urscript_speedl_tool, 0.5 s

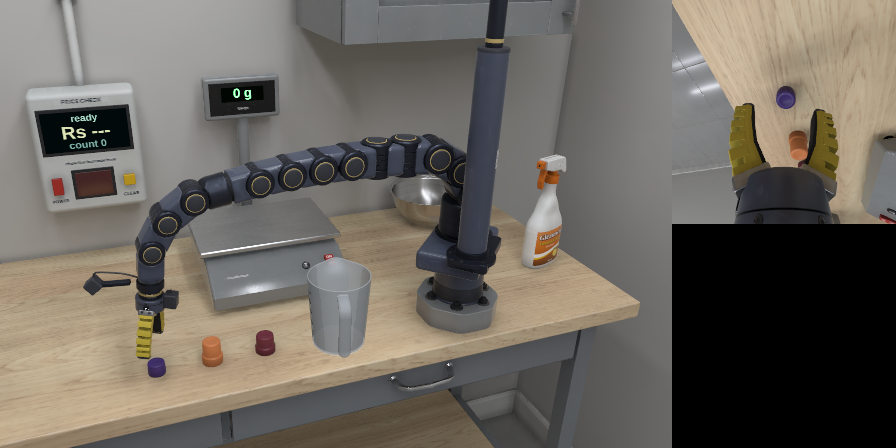R -319 645 921, -10 99 -3, 1 3 100, 59. Camera 721, 0 42 91, 100 -1 0

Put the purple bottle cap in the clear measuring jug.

speedl(in_tool([-0.012, 0.006, 0.079, 0.00, -0.02, 0.00]), a=5)
rq_move(90)
